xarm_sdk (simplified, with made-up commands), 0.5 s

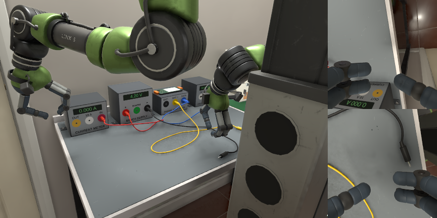R 165 -50 67, 0 0 -100, -98 19 0, 26, tips 0 -23 129, 12 21 131, -12 21 131. L 358 367 143, 0 -32 -95, 27 91 -31, 26, tips 0 22 129, 12 -21 130, -12 -21 131. Base. Camera -267 402 392, 78 -49 -38, -53 -85 1
right.set_servo_cartesian([164.9, -50.2, 66.7, -179.8, 0.2, -101.0])
right.set_gripper_position(178)
right.move_thumb(0.0, -22.6, 129.2)
right.move_index(11.5, 20.7, 130.6)
right.move_middle(-11.5, 21.1, 130.6)
left.set_servo_cartesian([357.5, 367.1, 143.2, -162.1, 4.9, 165.1])
left.set_gripper_position(177)
left.move_thumb(0.0, 22.3, 129.5)
left.move_index(11.5, -21.2, 130.3)
left.move_middle(-11.5, -20.9, 130.8)
base.move(0.0, 0.0, 0.0)

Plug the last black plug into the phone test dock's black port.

right.set_servo_cartesian([112.6, -62.4, 50.0, -181.1, 0.2, -86.0])
right.move_thumb(0.0, -22.4, 129.1)
right.move_index(11.5, 20.6, 130.7)
right.move_middle(-11.5, 21.3, 130.7)
left.set_servo_cartesian([357.9, 367.1, 143.0, -162.1, 4.9, 165.1])
left.set_gripper_position(179)
left.move_thumb(0.0, 22.3, 129.7)
left.move_index(11.5, -21.3, 130.2)
left.move_middle(-11.5, -20.8, 130.8)
base.move(-0.1, 0.0, 0.0)
